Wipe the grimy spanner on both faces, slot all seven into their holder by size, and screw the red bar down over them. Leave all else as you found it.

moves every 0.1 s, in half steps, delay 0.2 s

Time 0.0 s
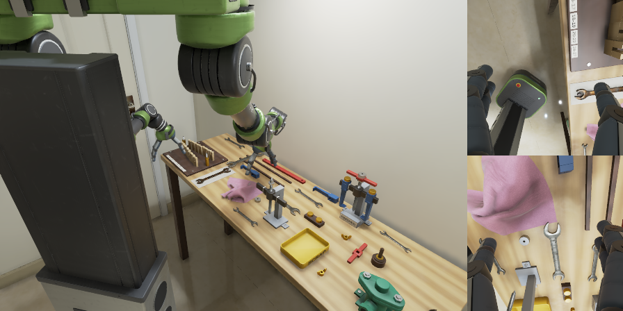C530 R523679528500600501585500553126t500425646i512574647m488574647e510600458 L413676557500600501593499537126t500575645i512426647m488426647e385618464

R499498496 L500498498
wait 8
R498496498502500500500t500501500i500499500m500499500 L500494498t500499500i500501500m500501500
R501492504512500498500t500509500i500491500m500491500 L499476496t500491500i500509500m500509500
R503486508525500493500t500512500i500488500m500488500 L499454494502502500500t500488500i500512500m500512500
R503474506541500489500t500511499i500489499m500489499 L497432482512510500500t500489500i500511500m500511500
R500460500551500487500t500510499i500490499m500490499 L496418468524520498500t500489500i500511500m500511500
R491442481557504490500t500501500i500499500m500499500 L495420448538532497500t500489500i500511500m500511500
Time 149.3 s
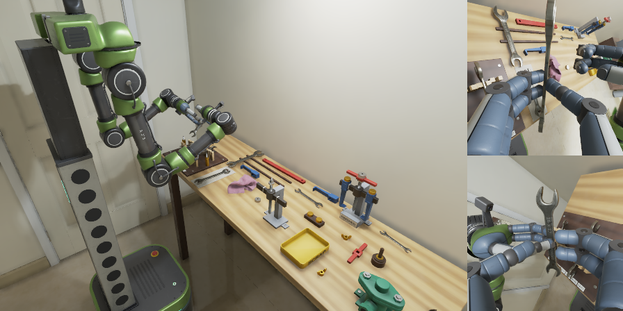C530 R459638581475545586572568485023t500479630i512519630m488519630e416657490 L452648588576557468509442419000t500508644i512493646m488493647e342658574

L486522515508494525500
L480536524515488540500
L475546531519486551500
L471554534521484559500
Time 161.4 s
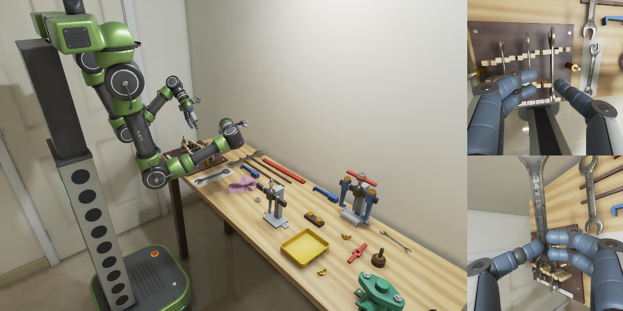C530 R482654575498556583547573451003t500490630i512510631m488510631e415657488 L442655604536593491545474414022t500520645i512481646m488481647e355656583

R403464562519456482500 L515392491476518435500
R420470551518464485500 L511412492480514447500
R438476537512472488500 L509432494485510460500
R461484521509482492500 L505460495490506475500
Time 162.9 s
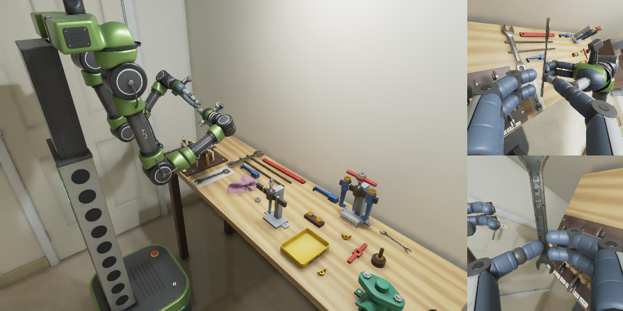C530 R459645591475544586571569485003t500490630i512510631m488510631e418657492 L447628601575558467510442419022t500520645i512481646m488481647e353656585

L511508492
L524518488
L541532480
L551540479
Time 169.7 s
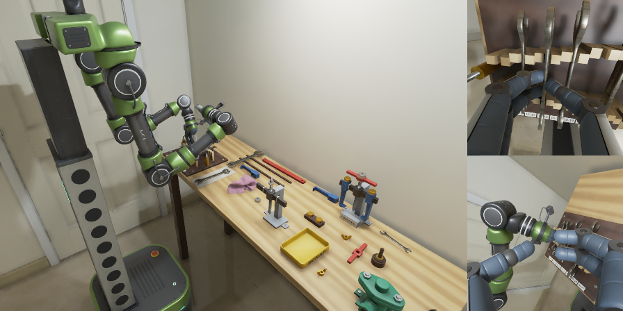C530 R460638581475544586571569485023t500479629i512519631m488519630e417657490 L433693612494599508558510419000t500507644i512492646m488493647e354657580

hold
hold
R503516491490504500500 Lt500486493i500513494m500515493
R505534485480506500500 Lt500499500i500501500m500501500
R512560476467510500500 Lt500501500i500499500m500499500
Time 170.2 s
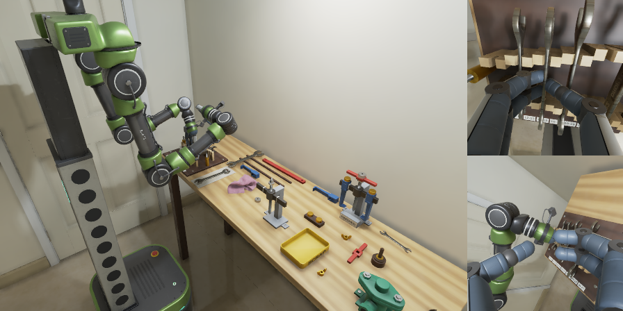C530 R460638581475545586571569485023t500479629i512519631m488519630e417657490 L433694612494599508558510419000t500507644i512492646m488493647e353657580

R515578469460512501500 Lt500502500i500498500m500497500
R518594464451514501500 L500496500t500503499i500497499m500497499
R519602460445514502500 L500494500t500506499i500494499m500493499
R523606459441516500500 L498478500502500498500t500507501i500495500
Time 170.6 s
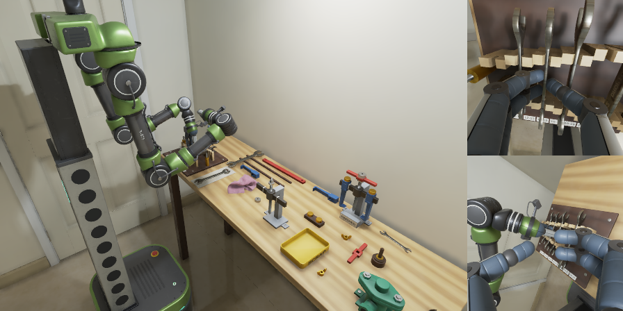C530 R462649576479560577570565469023t500479629i512519631m488519630e415657489 L433694612494599508558510419003t500510645i512490647m488490647e353657580

R523608457441516500500 L498460498t500505501m500496500
R523608459441516500500 L498436498503500495500
R521608460441516500500 L498422498503500493500i500499500
R520602462443516500500 L498424498503500493500
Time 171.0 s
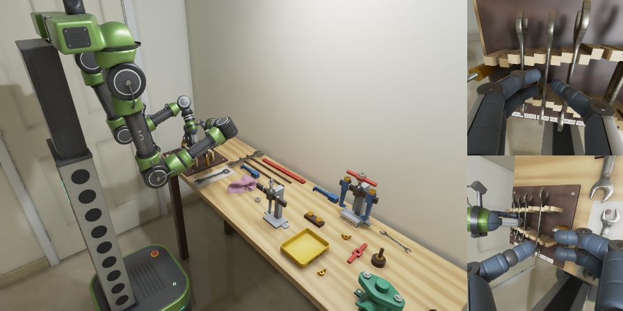C530 R467670568485584552564548440023t500479629i512519631m488519630e414657489 L433689612495599509558510419015t500517645i512485646m488484646e354656580

R518594464449514499500 L498436500
R515576471457512499500 L498460500502500498500
R512558478467510500500
R508534486480506500500 L498494498
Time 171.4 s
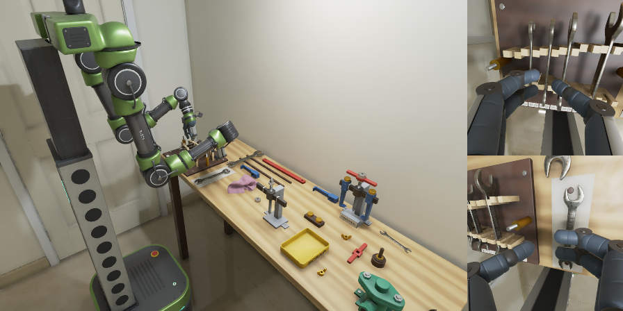C530 R470685562487595528559530425023t500479629i512519631m488519630e416657490 L433678612498599510559509420016t500517645i512484646m488484646e356656582

R503516491
hold
hold
hold
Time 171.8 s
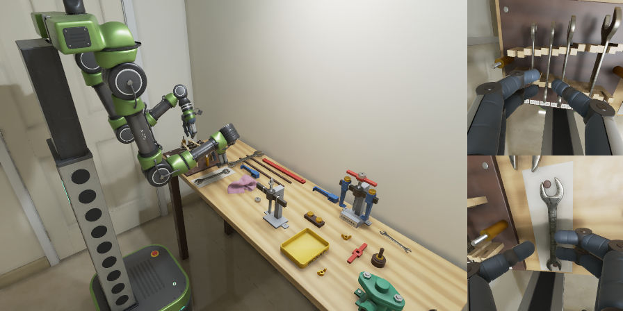C530 R471692560488598516556520420023t500479629i512519631m488519630e416657491 L433677612498599510559509420016t500517645i512484646m488484646e356656582

hold
R496514499
R493532497502502500500
R489554496502504500500
R487564494
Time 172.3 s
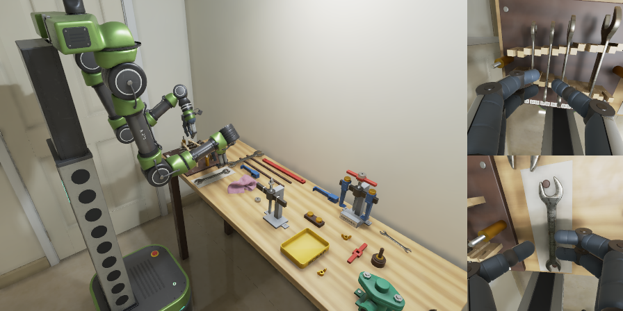C530 R471694560488598517556521420023t500479629i512519631m488519630e416657490 L433677612498599510559509420016t500517645i512484646m488484646e356656582

R489566494500504500500
R493558495
R495548497
R498538498
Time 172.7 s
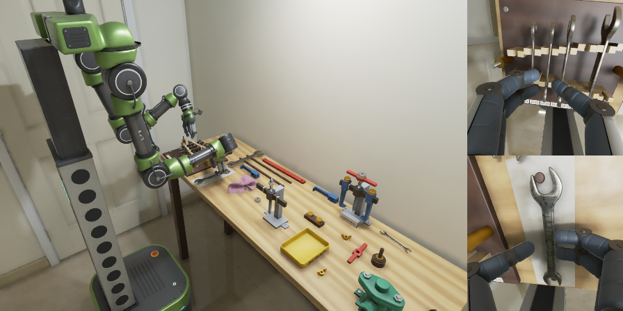C530 R470705559488598517554521419023t500479629i512519631m488519630e413658488 L433677612498599510559509420016t500517645i512484646m488484646e356656582

R498524498
R498512498
hold
Ri500501501m500501501
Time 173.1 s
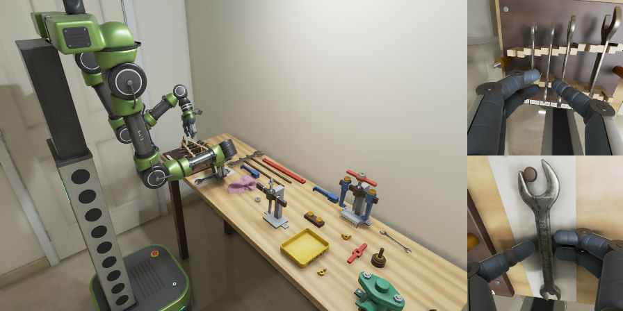C530 R470709559489598517554521418022t500479629i512518630m488518629e413658488 L433677612498599510559509420016t500517645i512484646m488484646e356656582

hold
Ri500502502m500502502
R496502501502500500500t500505500i500497501m500497501 Lt500503500i500497500m500497500
hold
R496500501t500505500i500496501m500496501 Lm500497500
Rt500505500i500496501m500496501
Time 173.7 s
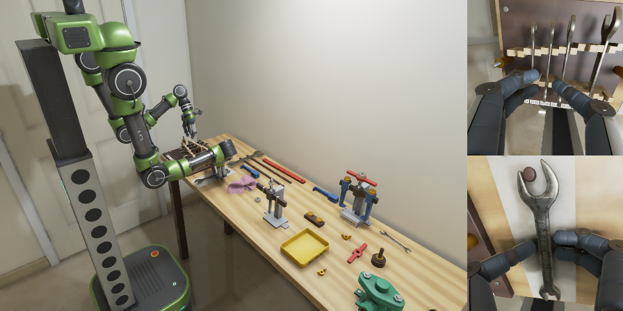C530 R470709559489598518554521418016t500483629i512516630m488516630e412658488 L433677612498599510559510420020t500519645i512482646m488482646e356656582

Rt500505501i500496501m500496501
R498500500t500505500i500495500m500496500
Rt500505500i500495500m500495500
Rt500506500i500500499m500500499
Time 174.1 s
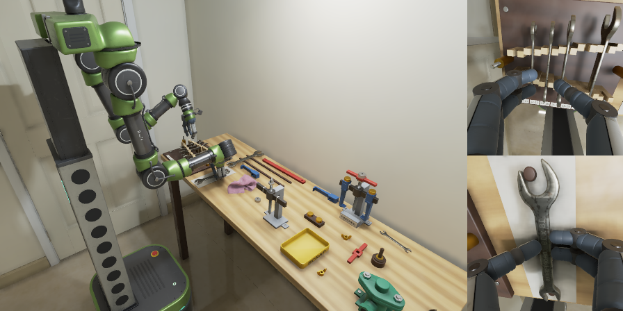C530 R469709559489598518554521418008t500488630i512513631m488513631e412658488 L433677612498599510559509420022t500520645i512482646m488481647e356656582

Rm500500499
Rt500504497i500495498m500495498
Rt500508493i500490496m500491496
R498502498t500511490i500487494m500488494
